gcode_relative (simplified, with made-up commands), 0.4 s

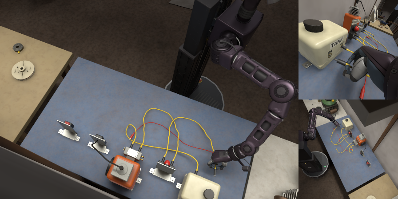R 378 -521 70, 21 -35 -91, -86 -51 0, 0, tips 15 30 90, 16 46 92, 6 37 55, -8 35 49, -18 34 44. Base. Camera 252 -867 1197, -27 32 -91, 74 67 2

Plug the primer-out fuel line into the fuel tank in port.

G91 G1 X-1.2 Y-2.2 Z-4.5 A0.3 B0.3 C-8.8 S0.0
